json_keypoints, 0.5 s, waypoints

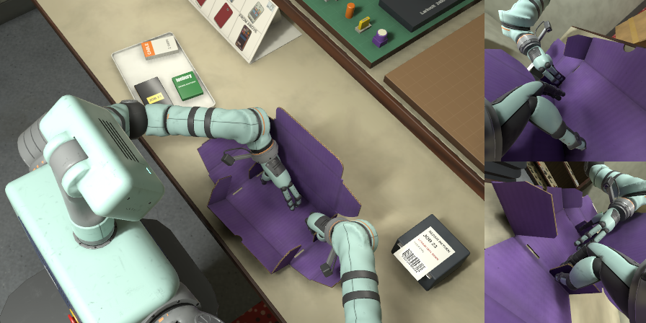R 459 -95 22, 18 4 -98, -4 100 3, 0, tips 13 33 104, 18 42 105, 6 43 104. L 442 39 38, 1 -3 -100, -20 98 -3, 81, tips 8 7 103, 18 -89 104, 3 -91 105. Base. Camera -35 -471 1312, 31 42 -85, 81 -59 0
{"right": {"points": [437.2, -99.9, 140.2, 458.9, -105.2, 21.9, 458.1, -85.3, 22.5], "thumb": [13.4, 33.0, 103.7], "index": [17.7, 41.9, 105.3], "middle": [5.5, 42.9, 104.0]}, "left": {"points": [440.7, 43.0, 158.2, 431.7, 88.3, 36.5, 451.5, -10.3, 40.0], "thumb": [8.0, 6.8, 103.4], "index": [17.7, -89.0, 104.2], "middle": [3.2, -90.6, 105.4]}, "base": [0.0, 0.0, 0.000]}

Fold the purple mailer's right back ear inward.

{"right": {"points": [437.8, -99.7, 136.3, 458.9, -105.2, 17.9, 458.1, -85.3, 18.5], "thumb": [17.9, 61.8, 87.8], "index": [15.3, 20.7, 93.3], "middle": [4.4, 34.4, 99.5]}, "left": {"points": [440.6, 43.3, 168.2, 432.8, 84.5, 46.6, 450.5, -6.4, 49.9], "thumb": [12.4, 0.4, 104.2], "index": [17.7, -77.5, 105.2], "middle": [3.2, -81.3, 105.3]}, "base": [-0.1, 0.4, 0.000]}
